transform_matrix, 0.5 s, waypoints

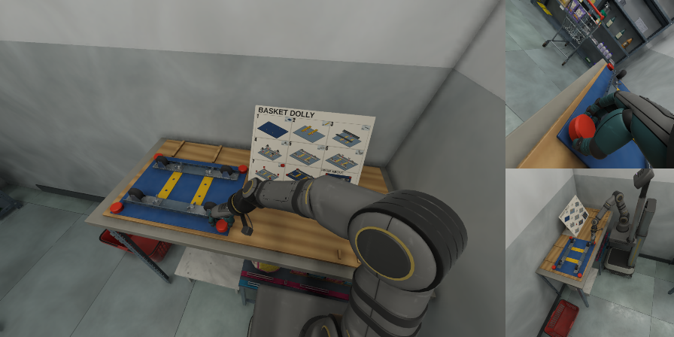R 308 333 923, 1 4 -100, 1 100 4, 29, tips 12 18 104, 20 60 105, 5 59 105. Base. Head 11 45. Camera 18 174 1496, 69 14 -71, 19 -98 0
matrix: -1.000 0.008 0.013 0.308 0.008 0.999 0.041 0.333 -0.013 0.041 -0.999 0.923; gripper: 0.029; thumb: 0.012 0.018 0.104; index: 0.020 0.060 0.105; middle: 0.005 0.059 0.105
base: 0.000 0.000 0.000
head: 0.194 0.786

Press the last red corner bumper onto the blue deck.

matrix: -1.000 0.007 0.012 0.308 0.007 1.000 0.025 0.333 -0.012 0.025 -1.000 0.929; gripper: 0.015; thumb: 0.017 0.054 0.089; index: 0.017 0.038 0.098; middle: 0.005 0.041 0.098
